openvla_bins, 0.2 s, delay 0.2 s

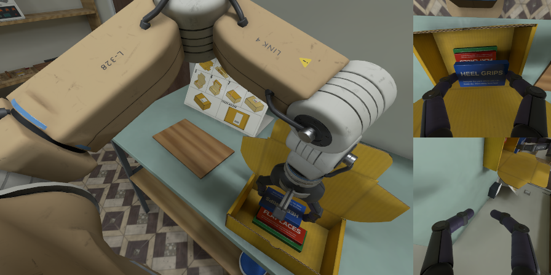R 499 280 249, -23 -29 93, -43 -82 -37, 30, tips 0 -24 146, 0 23 146. L 178 155 433, 10 64 76, -80 -40 44, 88, tips 0 52 146, 0 -52 147. Base. Head 40 42. Camera 525, 0 -74 -67

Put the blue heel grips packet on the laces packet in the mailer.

128 128 128 128 128 128 62 128 128 128 128 128 128 128 128 128 128 128 128 147 128 128 128 128 128 128 128 128 128 128 128
